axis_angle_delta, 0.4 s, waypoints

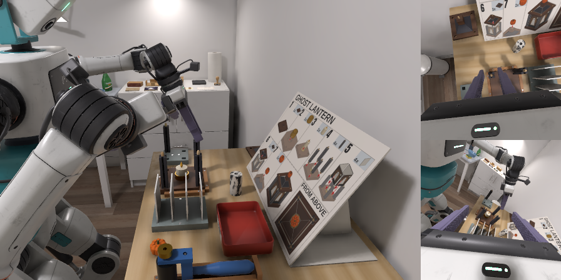R 338 -244 267, 18 90 -40, 91 0 41, 128. L 496 7 140, 40 -6 -91, -13 -99 0, 40. Camera 353 -786 469, 21 89 -40, 97 -23 0

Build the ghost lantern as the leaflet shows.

right position: 0.0 0.0 0.0
left position: -3.2 5.8 3.5; rotation: 0.78 0.62 -0.10 0.1
